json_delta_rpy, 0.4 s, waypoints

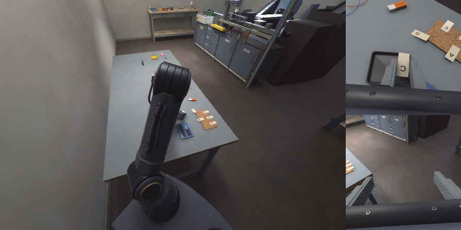R 323 -333 294, 91 25 -34, 27 -96 2, 110. L 505 366 52, 76 5 -65, 7 -100 0, 22. Camera 32 50 659, 52 43 -74, 64 -77 0

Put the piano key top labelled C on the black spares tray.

{"right": {"position": {"x": 0.0, "y": 0.6, "z": 0.2}}, "left": {"position": {"x": -1.8, "y": 26.2, "z": -22.4}, "rotation": {"roll": 0.0, "pitch": 0.0, "yaw": -0.1}, "grip": 0.19}}
